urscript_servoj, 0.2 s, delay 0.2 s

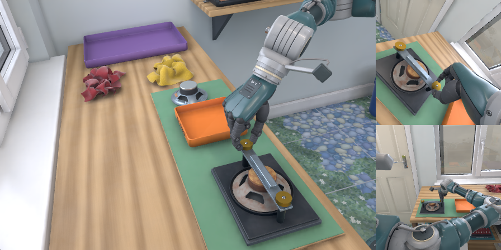R joints 81 51 -83 100 66 -58 31, 606 -141 91, 1 0 -100, 92 39 1, 9, tips 16 31 124, 15 67 124, 6 45 63, -10 43 56, -22 41 51. Torso joints 533. Camera 778 348 521, -8 -80 -59, -98 16 -8
servoj([1.4196, 0.8976, -1.4453, 1.7521, 1.1583, -1.0178, 0.5353])
rq_move(230)
set_thumb([0.016, 0.031, 0.124])
set_index([0.015, 0.067, 0.124])
set_middle([0.006, 0.045, 0.063])
set_ring([-0.010, 0.043, 0.056])
set_little([-0.022, 0.041, 0.051])
set_torso([0.533])

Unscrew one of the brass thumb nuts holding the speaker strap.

servoj([1.4197, 0.8960, -1.4442, 1.7500, 1.1593, -1.0188, 0.5383])
rq_move(220)
set_thumb([0.016, 0.028, 0.124])
set_index([0.015, 0.070, 0.125])
set_ring([-0.011, 0.043, 0.055])
